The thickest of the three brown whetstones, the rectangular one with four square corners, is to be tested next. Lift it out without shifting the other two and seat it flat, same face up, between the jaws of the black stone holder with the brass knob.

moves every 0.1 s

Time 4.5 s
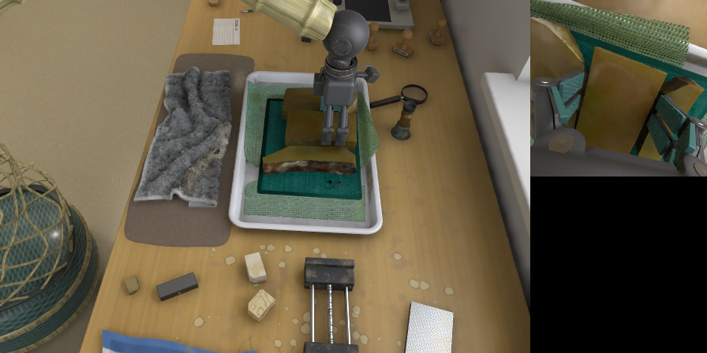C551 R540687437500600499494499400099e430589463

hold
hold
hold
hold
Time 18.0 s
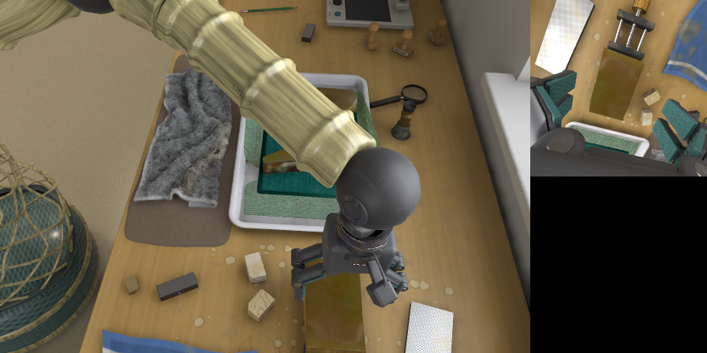C551 R531655325497600500400497503112e445581406

hold
hold
hold
hold
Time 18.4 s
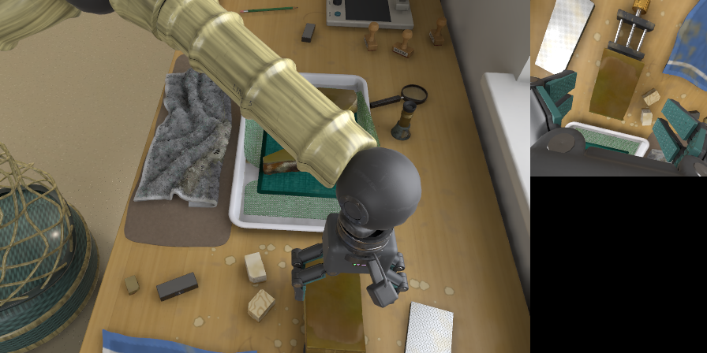C551 R531656325497600500400497503112e445581406

hold
hold
hold
hold
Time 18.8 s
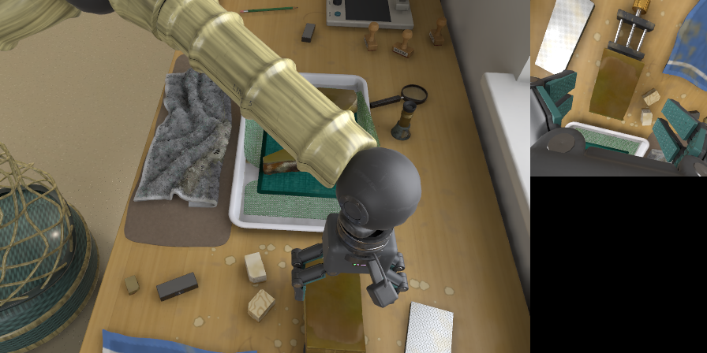C551 R531656325497600500400497503112e445581406

done
